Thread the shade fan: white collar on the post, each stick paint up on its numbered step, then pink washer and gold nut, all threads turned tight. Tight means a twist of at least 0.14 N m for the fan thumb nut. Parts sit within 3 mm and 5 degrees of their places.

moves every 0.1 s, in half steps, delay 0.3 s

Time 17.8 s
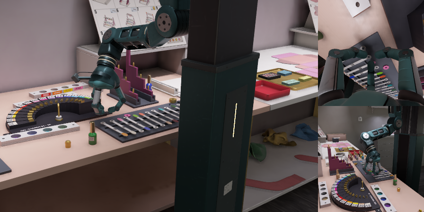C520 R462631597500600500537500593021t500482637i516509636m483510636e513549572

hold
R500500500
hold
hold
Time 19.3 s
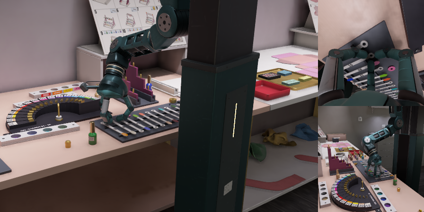C520 R466638596500600500536500593021t500482637i516509636m483510636e513549571

R500500500t500504500i496498500m504498500
Rt500504500
Rt500504500i496498500m504498500
Rt500500499i499500500m501500500
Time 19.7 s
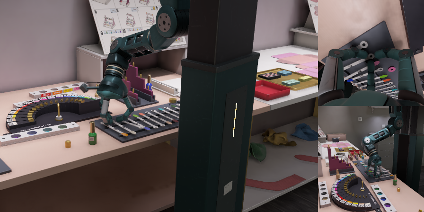C520 R466638596500600500536500593020t500482637i516509636m484509636e513549571

Rt500502498i497498498m503498498
Rt500503498i496498497m504498497
hold
hold
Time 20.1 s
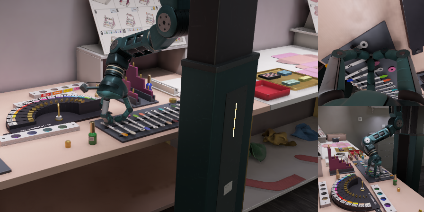C520 R466638596500600500536500593011t500486636i512507636m488507636e513549571

R500496500
R500490500
R500480500500496500500
R497474501499488502500
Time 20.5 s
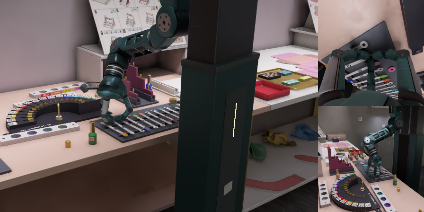C520 R466638596500600500536500593010t500487636i511507636m488507636e513549571

R494478504499476502500
R493486508502466501500
R491492510502462501500
R491494508502460501500
